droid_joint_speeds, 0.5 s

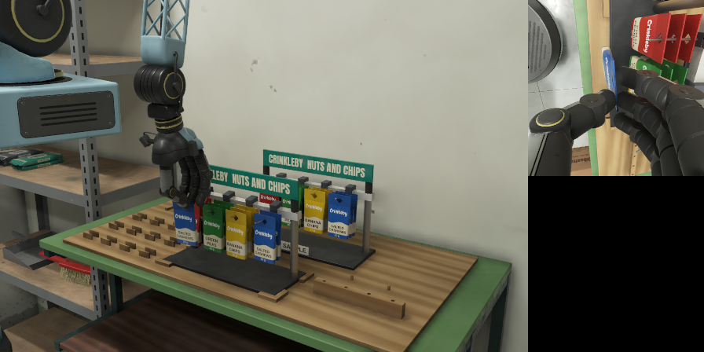R joints -21 46 2 145 8 -25 1, 445 155 222, 24 6 -97, 94 24 25, 0, tips 0 -11 175, 30 8 178, 0 10 178, -30 8 177. Torso joints 873. Camera -186 -925 614, 60 75 -26, 78 -62 0

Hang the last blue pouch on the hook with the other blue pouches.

[0.53, 0.11, -0.08, -0.09, -0.44, -0.08, -0.13, 1.00, 0.000, 0.000, 0.000, 0.000, 0.000, 0.000, 0.000, 0.000, 0.000, 0.000, 0.000, 0.000, 0.000]
